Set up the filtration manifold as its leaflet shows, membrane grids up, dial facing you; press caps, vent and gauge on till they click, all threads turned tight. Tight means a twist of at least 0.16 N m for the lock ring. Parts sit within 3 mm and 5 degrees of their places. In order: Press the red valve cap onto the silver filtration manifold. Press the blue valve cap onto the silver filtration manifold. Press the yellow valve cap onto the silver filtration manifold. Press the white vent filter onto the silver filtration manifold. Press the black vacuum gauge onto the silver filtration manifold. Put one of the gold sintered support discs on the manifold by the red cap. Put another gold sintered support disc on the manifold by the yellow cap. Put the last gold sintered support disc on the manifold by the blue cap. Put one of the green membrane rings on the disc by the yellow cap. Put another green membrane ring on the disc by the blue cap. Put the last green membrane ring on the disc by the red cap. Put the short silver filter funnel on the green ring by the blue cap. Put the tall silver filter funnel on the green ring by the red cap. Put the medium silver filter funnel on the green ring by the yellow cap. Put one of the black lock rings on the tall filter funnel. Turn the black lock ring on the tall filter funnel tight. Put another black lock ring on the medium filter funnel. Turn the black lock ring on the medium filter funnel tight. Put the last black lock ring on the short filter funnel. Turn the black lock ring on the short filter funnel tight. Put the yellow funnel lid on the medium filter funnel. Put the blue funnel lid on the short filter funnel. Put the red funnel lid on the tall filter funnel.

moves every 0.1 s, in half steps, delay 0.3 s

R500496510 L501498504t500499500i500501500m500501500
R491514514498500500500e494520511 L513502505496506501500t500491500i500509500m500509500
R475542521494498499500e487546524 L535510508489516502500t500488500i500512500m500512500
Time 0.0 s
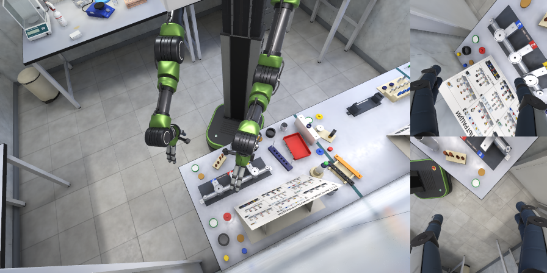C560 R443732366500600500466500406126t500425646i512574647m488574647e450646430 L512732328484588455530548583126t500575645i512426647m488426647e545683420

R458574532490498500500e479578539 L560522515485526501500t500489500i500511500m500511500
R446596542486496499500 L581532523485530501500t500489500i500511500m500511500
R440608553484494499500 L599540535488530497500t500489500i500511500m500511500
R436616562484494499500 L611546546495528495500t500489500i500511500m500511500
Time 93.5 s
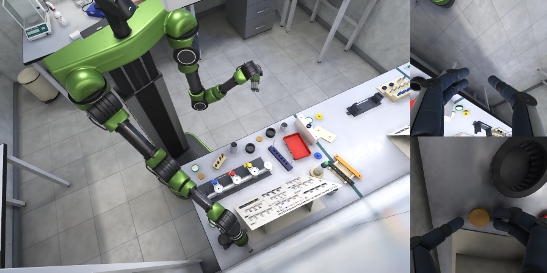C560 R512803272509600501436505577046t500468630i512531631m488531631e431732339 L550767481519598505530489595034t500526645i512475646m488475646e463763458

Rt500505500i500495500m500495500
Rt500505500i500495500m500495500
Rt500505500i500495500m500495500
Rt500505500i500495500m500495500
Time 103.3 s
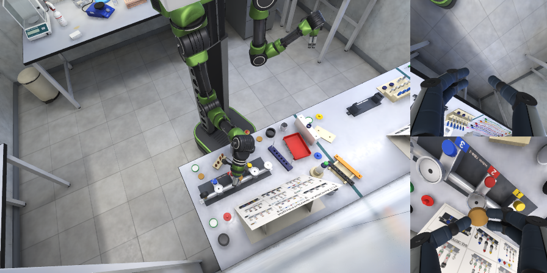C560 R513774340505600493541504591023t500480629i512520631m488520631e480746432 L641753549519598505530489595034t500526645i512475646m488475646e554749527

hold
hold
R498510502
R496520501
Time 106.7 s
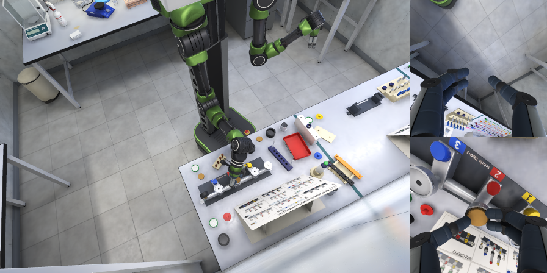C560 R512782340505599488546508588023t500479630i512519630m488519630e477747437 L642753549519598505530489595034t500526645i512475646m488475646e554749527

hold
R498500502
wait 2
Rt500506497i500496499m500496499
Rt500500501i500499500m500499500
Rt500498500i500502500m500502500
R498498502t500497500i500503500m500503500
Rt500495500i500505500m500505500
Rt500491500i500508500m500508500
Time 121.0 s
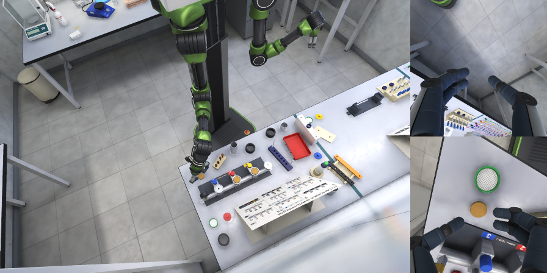C560 R462796353500600500558500582045t500468629i512531630m488531631e469749453 L642753549519598505530489595034t500526645i512475646m488475646e554749527

R498520500
R496540499500500498500
R496548499
R498542500
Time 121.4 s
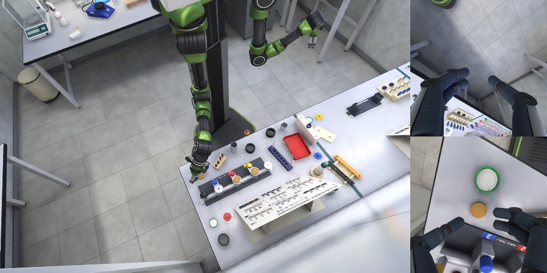C560 R462796353500600500558500582045t500468629i512531630m488531631e469749453 L642753549519598505530489595034t500526645i512475646m488475646e554749527

R498526502
hold
hold
R500500502
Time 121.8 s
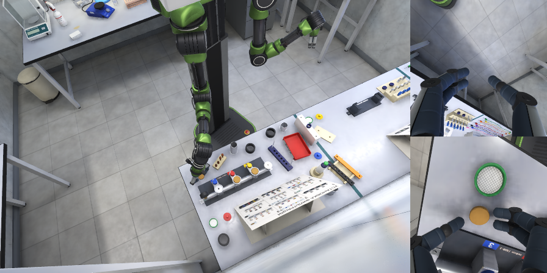C560 R462803352500600500558500582045t500468629i512531630m488531631e469749453 L641753549519598505530489595034t500526645i512475646m488475646e554749527

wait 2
Rt500505500i500495500m500495500
hold
Rm500495500
Rt500505500i500495500m500495500
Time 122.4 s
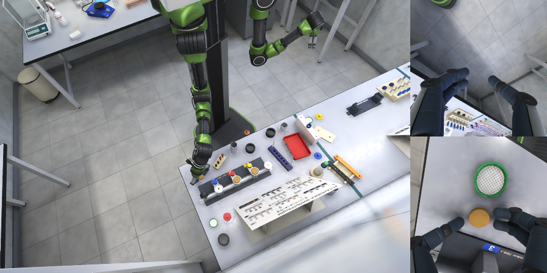C560 R462804353500600500558500582045t500468629i512531630m488531631e469749453 L642753549519598505530489595034t500526645i512475646m488475646e554749527

Rt500505500i500495500m500495500
Rm500495500
Rt500505500i500495500m500495500
Rt500505501i500495501m500495500
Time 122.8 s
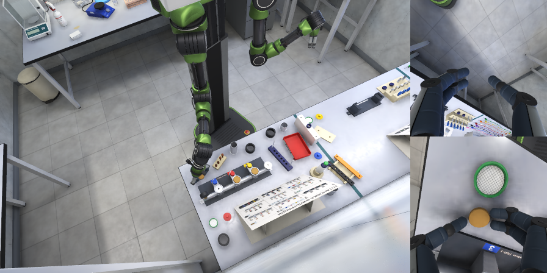C560 R462804353500600500558500582035t500474629i512526630m488525631e469749453 L642753549519598505530489595034t500526645i512475646m488475646e554749527

Rt500499500m500500499
Rt500503498i500498499m500497498
Rt500507495i500495496m500494496
Rt500508496m500494498
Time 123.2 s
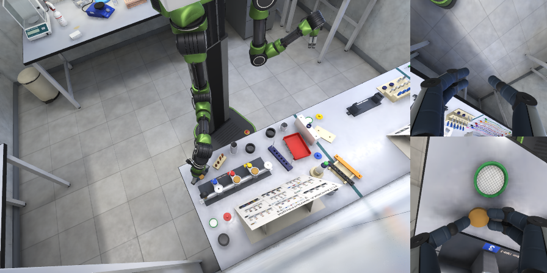C560 R462804353500600500558500582026t500478630i512521631m488521631e469749453 L642753549519598505530489595034t500526645i512475646m488475646e554749527

Rt500505498i500496498m500495498
Rt500506498i500495498m500494498
hold
Rt500507497m500493498
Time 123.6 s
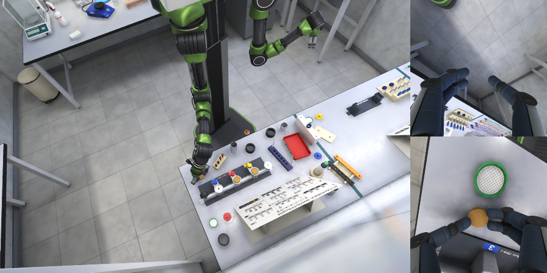C560 R462804353500600500558500582023t500480628i512520630m488520630e469749453 L642753549519598505530489595034t500526645i512475646m488475646e554749527

Ri500494498
Rt500508496i500494497m500492497
Rt500509496i500493497
R498490500
R500472498
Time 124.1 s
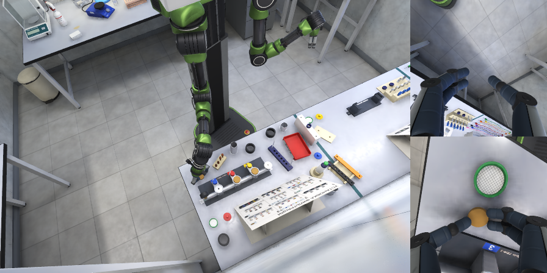C560 R462804353500600500558500582023t500480628i512520631m488520631e469749453 L642753549519598505530489595034t500526645i512475646m488475646e554749527

R508446491
R521420480
R538402467m500491496
R553396454
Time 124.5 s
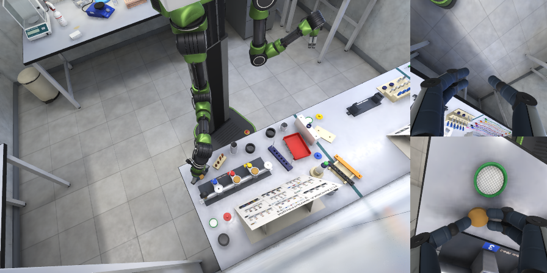C560 R462803353500600500558500582023t500480628i512520631m488520631e469749453 L641753549519598505530489595034t500526645i512475646m488475646e554749527

R568396441
R576402432500500500500
R581414429
R581428429
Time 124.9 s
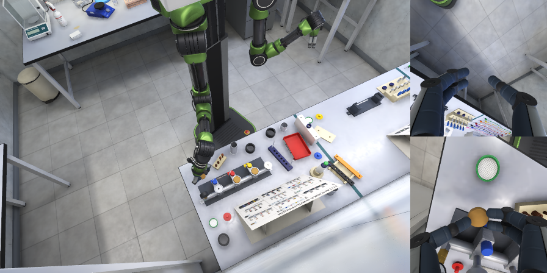C560 R467790348500600500558500582023t500480628i512520631m488520631e469749447 L641753549519598505530489595034t500526645i512475646m488475646e554749527

R575450434500500500500
R565480444
R548506459
R528524475
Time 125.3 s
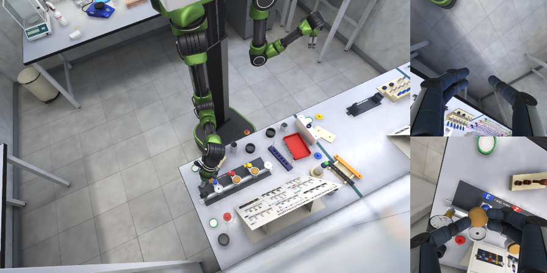C560 R479776338500600500558500581023t500480628i512520631m488520631e473747433 L642753549519598505530489595034t500526645i512475646m488475646e554749527

R513524488
hold
hold
hold
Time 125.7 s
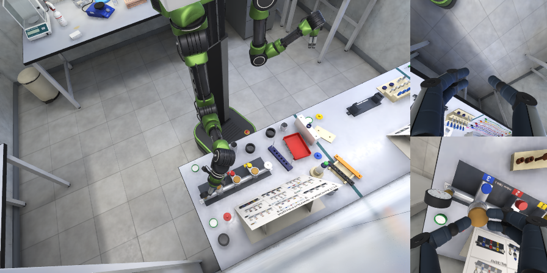C560 R487775330500600500558500582023t500480628i512520631m488520631e476744424 L642753549519598505530489595034t500526645i512475646m488475646e554749527

R500500502
hold
hold
R498510500
R498518500498500502500
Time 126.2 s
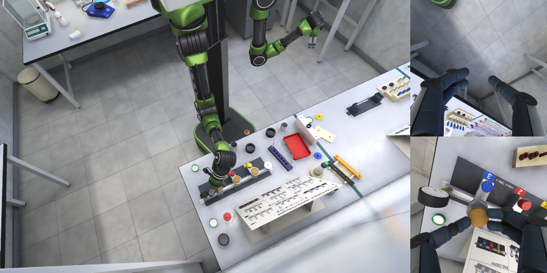C560 R488777329500600500558500582023t500480628i512520631m488520631e476744424 L641753549519598505530489595034t500526645i512475646m488475646e554749527

R498526500
R498524502
R500520502
R500514502
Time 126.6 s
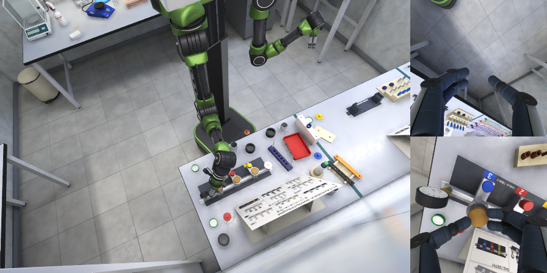C560 R488779329499600500558501582023t500480628i512520631m488520631e476744424 L641753549519598505530489595034t500526645i512475646m488475646e554749527

hold
hold
hold
R498498502t500507497i500495498m500493497
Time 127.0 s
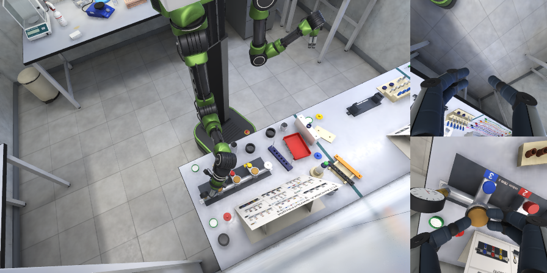C560 R488782329499600499558501582023t500480628i512520631m488520631e476745425 L641753549519598505530489595034t500526645i512475646m488475646e554749527

Rt500503499i500498499m500497499
Rt500499500i500501500m500501500
Rt500498500i500502500m500502500
Rt500496500i500504500m500504500
Rt500495500i500505500m500505500
Rt500493501i500507500m500507500
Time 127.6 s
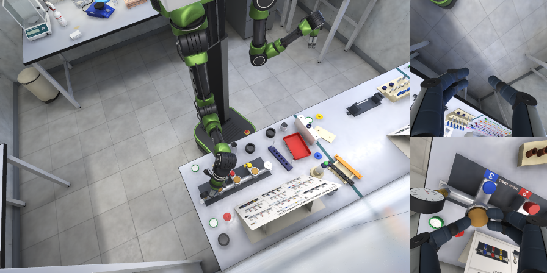C560 R488782329499600499558501582023t500480628i512520631m488520631e476745425 L641753549519598505530489595034t500526645i512475646m488475646e554749527

Rt500494501
hold
R500494500
R500476500
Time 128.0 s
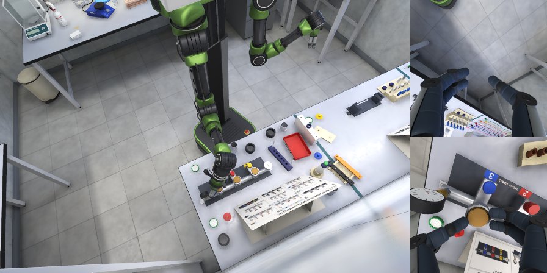C560 R488782329499600499558501582033t500475629i512525631m488525631e476745425 L641753549519598505530489595034t500526645i512475646m488475646e554749527

R500456502
R500436502
R500426502
R500432502
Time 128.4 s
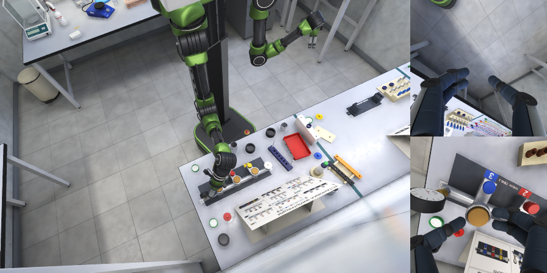C560 R488781329499600499558501582041t500471629i512529631m488529631e476744425 L641753549519598505530489595034t500526645i512475646m488475646e554749527

R498446502
R498466502
hold
hold
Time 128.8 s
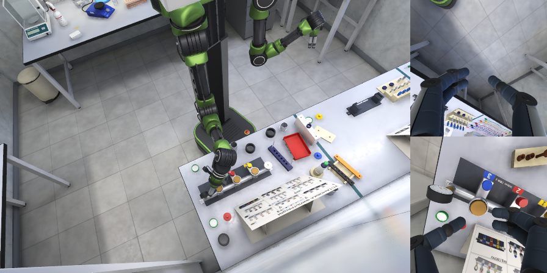C560 R488771329499600499558501582041t500471629i512529631m488529631e477744423 L641753549519598505530489595034t500526645i512475646m488475646e554749527

hold
hold
hold
Rt500494506i500505505m500505505
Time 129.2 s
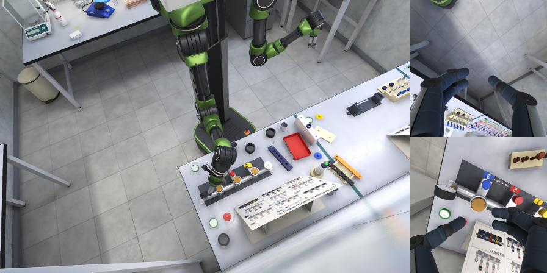C560 R488767329499600499558501582041t500471629i512529631m488529631e477743422 L641753549519598505530489595034t500526645i512475646m488475646e554749527

Rt500479515i500519514m500519514
Rt500464516i500535516m500535516
Rt500464510i500538510m500538510
Rt500477504
Rt500487499i500513499m500513499
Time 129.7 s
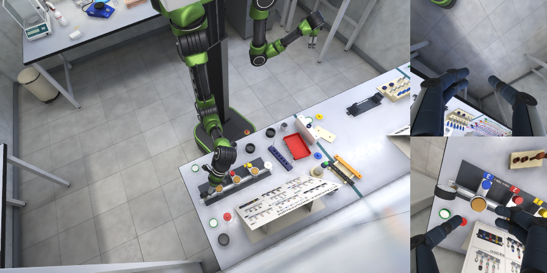C560 R488767329499600499558501582065t500458640i512540640m488540640e477743421 L641753549519598505530489595034t500526645i512475646m488475646e554749527

Rt500494499
hold
R501498504t500504499i500495500m500495500
R516498514500494500500t500512500i500487500m500487500
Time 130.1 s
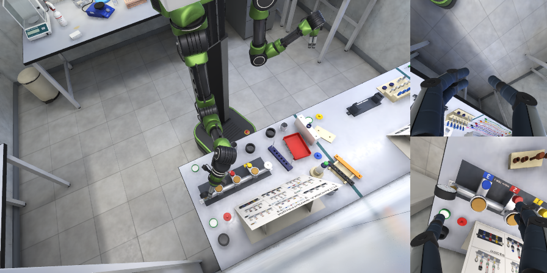C560 R488767329499600499558501582126t500427646i512573646m488573646e477743421 L641753549519598505530489595034t500526645i512475646m488475646e554749527

R533496528500490500500t500512500
R559494547500482500500t500512500i500489500m500489500
R580492566500476500500t500511500i500488500m500488500
R597490580500472498500t500511500i500488500m500488500
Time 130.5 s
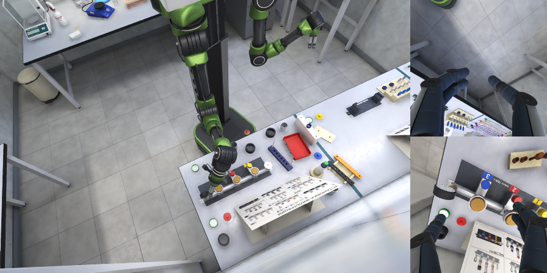C560 R489767330499600499557501582115t500433646i512565647m488565647e477743422 L641753549519598505530489595034t500526645i512475646m488475646e554749527

R606492588500470498500t500511500i500488500m500488500
R611490591500470498500t500511500i500488500m500488500
R613492592502470500500t500511500i500490500m500490500
R613490592502470500500t500504500i500497500m500497500
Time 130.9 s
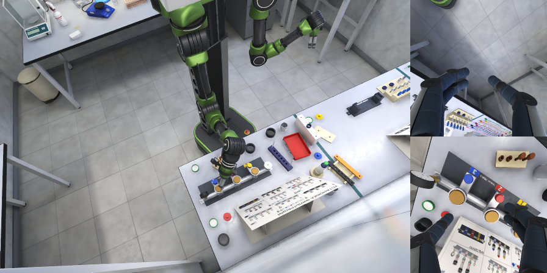C560 R501766339499600499546501589088t500446646i512552647m488551647e479745428 L641753549519598505530489595034t500526645i512475646m488475646e554749527

R613492592502472500500t500502500i500498500m500498500
R613490592500472498500t500503500i500497500m500497500
R613490592500470498500t500510499i500492500m500492500
R613492594500470498500t500502500i500498500m500498500
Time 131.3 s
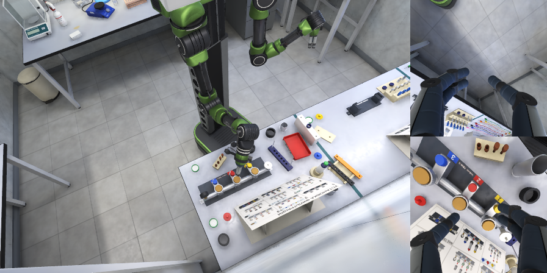C560 R519765353499600499532501595068t500456646i512542647m488542647e481746434 L642753549519598505530489595034t500526645i512475646m488475646e554749527

R613492592502470498500t500509498i500493499m500493499
R613492592502470498500t500497500i500502500m500502500
R613490592502470498500
R613490592500470498500
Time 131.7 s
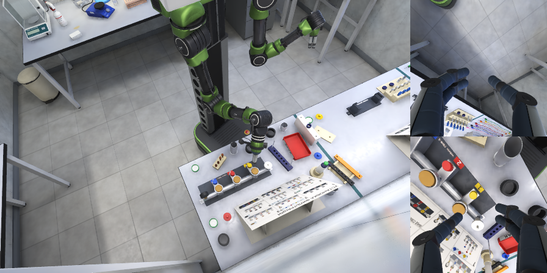C560 R537764367499600499516502599059t500462645i512538647m488538647e484747438 L642753549519598505530489595034t500526645i512475646m488475646e554749527

R613490592500470498500
R613492592500470498500
R613492592502470498500
R613496592502470500500
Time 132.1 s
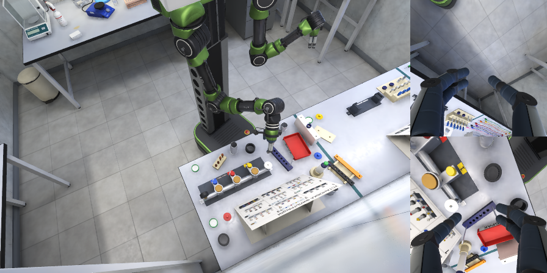C560 R555762381499600499500501600062t500460645i512539647m488539647e489746440 L642753549519598505530489595034t500526645i512475646m488475646e554749527

R613498592502470500500
R613502592500470500500
R613506592500470498500
R613510592500470498500
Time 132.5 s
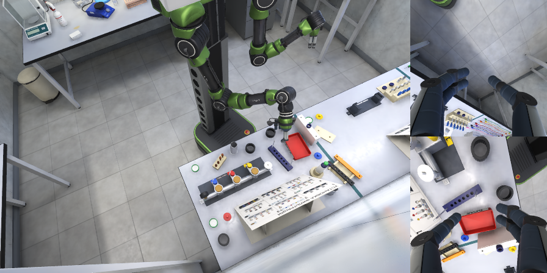C560 R573762395499600499484501599062t500460645i512539647m488539647e497744441 L642753550519598505530489595034t500526645i512475646m488475646e554749527

R611514591500470498500
R611522591502470498500
R609528591502470498500
R608538589502470498500
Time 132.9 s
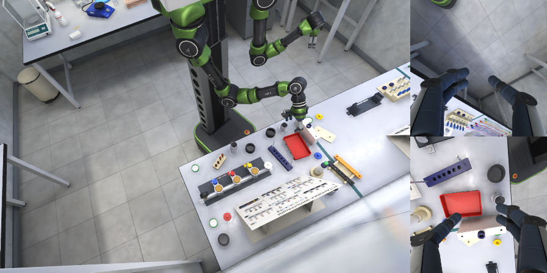C560 R591763409499600499469501595062t500460645i512539647m488539647e507741444 L642754550519598505530489595034t500526645i512475646m488475646e554749527

R604548586500472498500
R597562580500472498500
R590576575500470498500
R576590563500470498500
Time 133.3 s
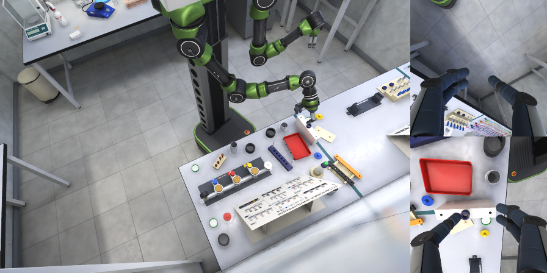C560 R609768423499600500454500589062t500460645i512539647m488539647e517736447 L642754550519598505530489595034t500526645i512475646m488475646e554749527

R561600552500470498500
R540598535500470498500
R524590521500472498500
R510570508500476498500
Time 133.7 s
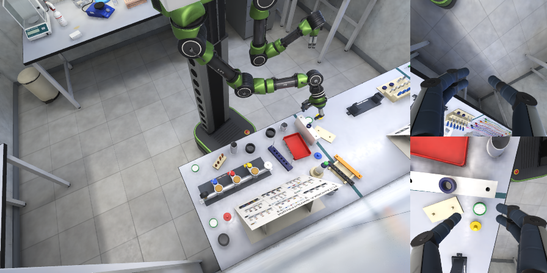C560 R623780434499600499441500580062t500460645i512539647m488539647e526730451 L642754550519598505530489595034t500526645i512475646m488475646e554749527

R503552505500480498500
R500530502
hold
R498506500
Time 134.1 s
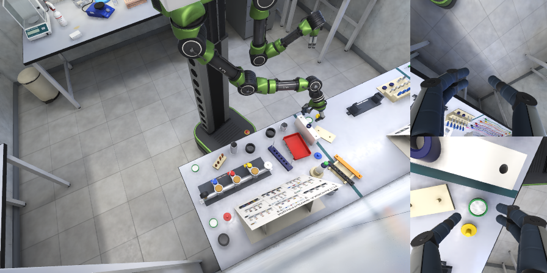C560 R627793438499600499430500571062t500460645i512539647m488539647e529727452 L642754550519598505530489595034t500526645i512475646m488475646e554749527

hold
hold
hold
hold
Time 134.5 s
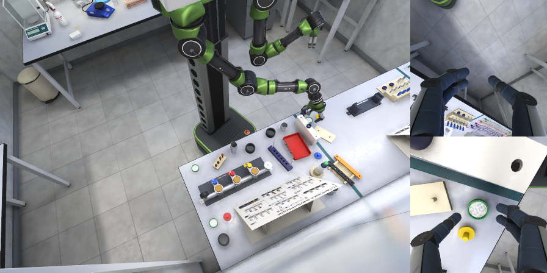C560 R628796438499600499427500568062t500460645i512539647m488539647e529727452 L642754550519598505530489595034t500526645i512475646m488475646e554749527

hold
R497510497502500498500t500505500i500495500m500495500
R497522495
R497528495t500505500i500495500m500495500
R498524498t500505500i500495500m500495500
R498514500t500505500i500495500m500495500
Rt500505500i500495500m500495500
